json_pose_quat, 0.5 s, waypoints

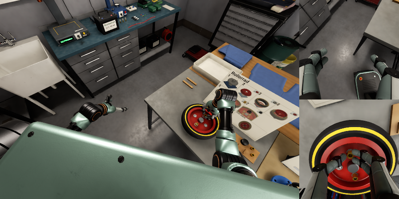R 498 -288 97, 0 0 -100, -70 -71 0, 13, tips 0 -15 145, 12 15 146, -12 14 146. L 402 300 151, 60 -11 -79, -18 -98 0, 107, tips 0 63 145, 12 -61 147, -12 -62 147. Base. Camera 118 17 797, 50 12 -86, 23 -97 0
{"right": {"position": [0.498, -0.288, 0.097], "rotation": [0.002, 0.925, -0.380, 0.000], "gripper": 0.013, "thumb": [0.000, -0.015, 0.145], "index": [0.012, 0.015, 0.146], "middle": [-0.012, 0.014, 0.146]}, "left": {"position": [0.402, 0.300, 0.151], "rotation": [0.030, 0.942, -0.083, 0.324], "gripper": 0.107, "thumb": [0.000, 0.063, 0.145], "index": [0.012, -0.061, 0.147], "middle": [-0.012, -0.062, 0.147]}, "base": [0.000, 0.000, 0.000]}

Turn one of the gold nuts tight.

{"right": {"position": [0.495, -0.288, 0.101], "rotation": [-0.002, 0.984, 0.180, -0.001], "gripper": 0.015, "thumb": [0.000, -0.017, 0.145], "middle": [-0.012, 0.015, 0.146]}, "left": {"middle": [-0.012, -0.062, 0.146]}}
